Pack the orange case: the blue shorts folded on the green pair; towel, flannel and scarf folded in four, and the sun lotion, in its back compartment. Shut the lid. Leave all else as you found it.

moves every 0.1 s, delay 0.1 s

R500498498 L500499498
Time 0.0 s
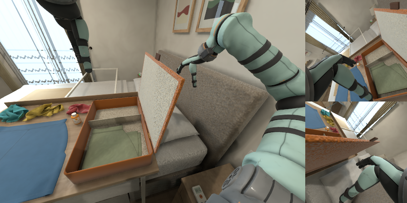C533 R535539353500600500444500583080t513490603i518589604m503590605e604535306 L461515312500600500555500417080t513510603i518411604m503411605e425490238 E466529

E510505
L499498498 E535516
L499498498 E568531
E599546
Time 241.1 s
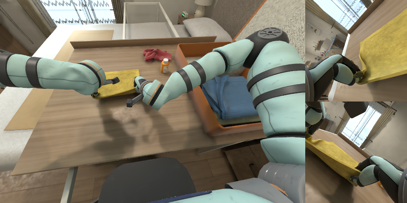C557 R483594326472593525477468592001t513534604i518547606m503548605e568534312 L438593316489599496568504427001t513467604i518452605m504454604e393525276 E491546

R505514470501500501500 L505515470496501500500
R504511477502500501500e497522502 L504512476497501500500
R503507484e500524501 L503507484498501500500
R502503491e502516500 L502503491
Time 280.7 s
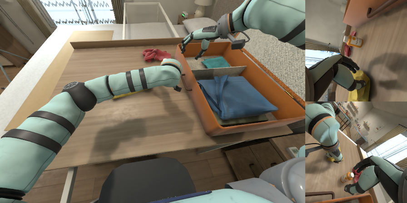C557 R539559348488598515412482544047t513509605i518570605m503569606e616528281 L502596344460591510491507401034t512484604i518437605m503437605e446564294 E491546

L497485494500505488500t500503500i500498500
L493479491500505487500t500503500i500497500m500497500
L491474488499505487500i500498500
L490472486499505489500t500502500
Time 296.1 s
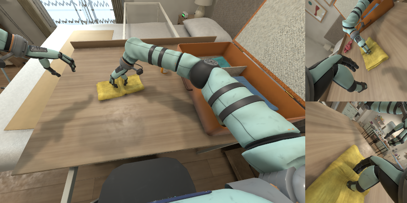C557 R460603344499600503405499470027t513522603i517561605m504564604e543554312 L411574334503600502420504440043t512489605i518433606m504432605e375559256 E491546

Rt500506499i500494499m500495500
Rt500503500
Rt500500501i500498501
Rt501505499i500495500m500496500
Rt500504499i500496499
Rt501509497i500493498m500495499
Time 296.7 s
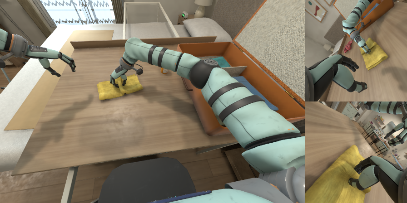C557 R460603343499600503405499470017t513527603i518556605m504559604e543554312 L411573334503600502420504440043t512489605i518433606m504432605e375559256 E491546

hold
Rt501510497i500493498m500496499
hold
Rt501509498m500496500
hold
Rt502509497i499493498m500496499
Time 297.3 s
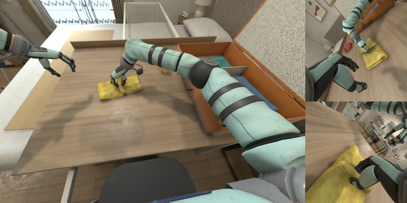C557 R460603344499600503405499470011t513530603i518552604m504555605e543554312 L411573334503600502420504440043t512489605i518433606m504432605e375559256 E491546

Rt502510497m500495499
hold
hold
Rt502511496i500493498
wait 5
R502494499
R503486499500501500500m500495498e500490501
R503478499500502500500i500493498
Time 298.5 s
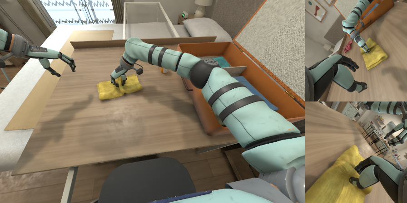C557 R460602343499600503405500470009t513531603i517551604m503554605e543554312 L411574334503600502420504440043t512489605i518433606m504432605e375559256 E491546

R504472499500503500500
R505469499500504500500
R505469499500506501500
R506470500500508502500i500493498
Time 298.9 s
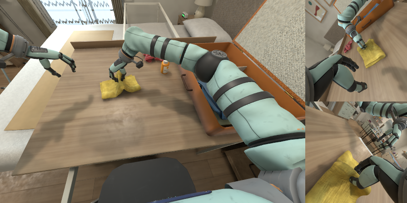C557 R461590344499600503403499476008t513531603i517551604m503552604e547545313 L411574334503600502420504440043t512489605i518433606m504432605e375560256 E491546

R507471500500509502500
R508471500500509501500
R508471500500509501500t501511496e511480499
R509470500500510502500 L501498499
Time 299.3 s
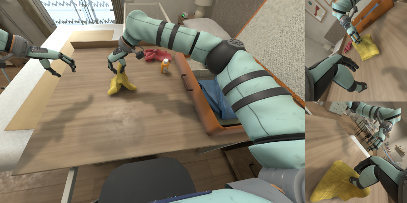C557 R463579344497600503401498487007t513531603i518550604m503552604e552540313 L411574334503600502420504440043t512489605i518433606m504432605e375560256 E491546

R509472500499509502500m500496499
R508478500499507501500
R507485500500505501500
R504491500
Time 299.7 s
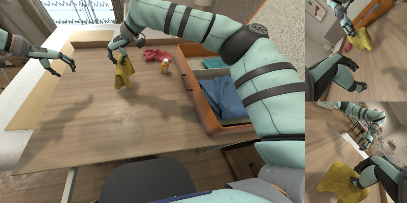C557 R466568345495600503400495501007t512531603i518550604m503552604e557532313 L411574334503600502420504440043t512489605i518433606m504432605e375560256 E491546

Ri499493498
hold
hold
hold
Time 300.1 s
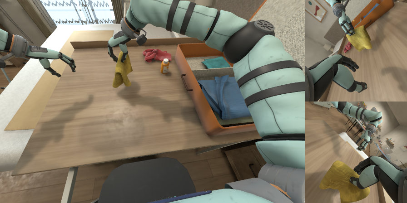C557 R467566345495600503400495503007t512531603i517550604m503552604e558530313 L411574334503600502420504440043t512489605i518433606m504432605e375560256 E491546

hold
R502499498
Rt502512496
hold
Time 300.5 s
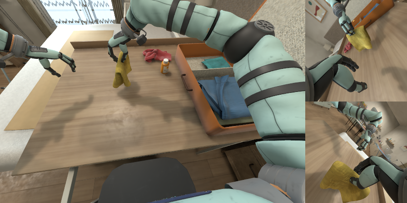C557 R467566345495600503400495502007t512531603i517550604m503552604e558530313 L411574334503600502420504440043t512489605i518433606m504432605e375560256 E491546

Ri500493497
Ri500492497m501495498
hold
hold
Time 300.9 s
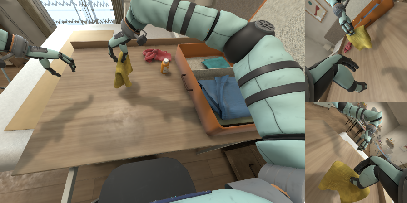C557 R467566345495600503400495502007t512532603i517550604m504552605e558530313 L411574334503600502420504440043t512489605i518433606m504432605e375560256 E491546

hold
hold
hold
hold
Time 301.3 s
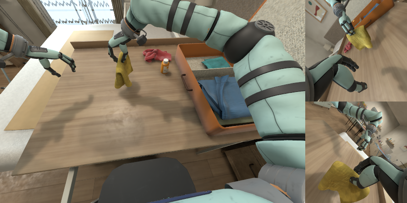C557 R467566345495600503400495502007t512532603i517550604m504552605e558530313 L411574334503600502420504440043t512489605i518433606m504432605e375560256 E491546

hold
hold
hold
hold
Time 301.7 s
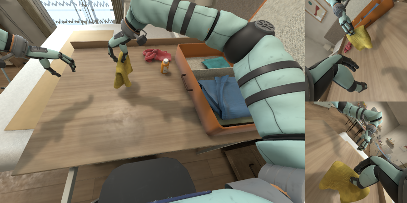C557 R467566345495600503400495502007t512532603i517550604m504552605e558530313 L411574334503600502420504440043t512489605i518433606m504432605e375560256 E491546

hold
hold
hold
hold
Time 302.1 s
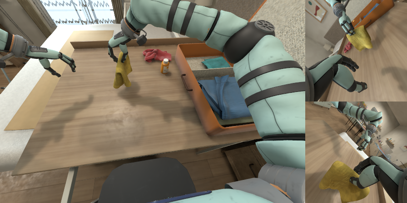C557 R467566345495600503400495502007t512532603i517550604m504552605e558530313 L411574334503600502420504440043t512489605i518433606m504432605e375560256 E491546

hold
hold
hold
hold
